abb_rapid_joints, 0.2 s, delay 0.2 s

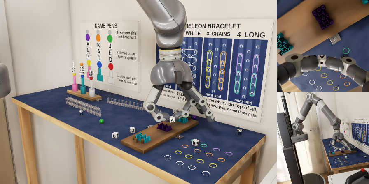R joints 33 37 -14 106 5 40 -26, 452 -386 70, 5 -4 -100, 75 -66 6, 10, tips 0 -19 158, 30 111 168, 0 14 160, -30 106 171. Torso joints 761. Base. Camera -156 -706 336, 78 57 -26, 59 -81 0
MoveAbsJ [33.2,37.4,-14.3,106.1,5.5,40.3,-26.4], vmax, fine, tool0;
g_MoveTo 9.9;
Set_thumb [0.0,-19.4,157.6];
Set_index [30.3,110.7,168.2];
Set_middle [0.0,13.9,160.0];
Set_ring [-30.3,106.1,170.6];
Set_torso [761.4];
Set_base [0.0,0.0,0.0];

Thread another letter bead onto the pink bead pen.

MoveAbsJ [29.8,27.6,-5.1,112.8,-4.9,43.4,-46.9], vmax, fine, tool0;
g_MoveTo 0.0;
Set_thumb [0.0,-16.2,155.9];
Set_index [30.3,105.9,170.7];
Set_middle [0.0,9.8,158.4];
Set_ring [-30.3,99.9,173.3];
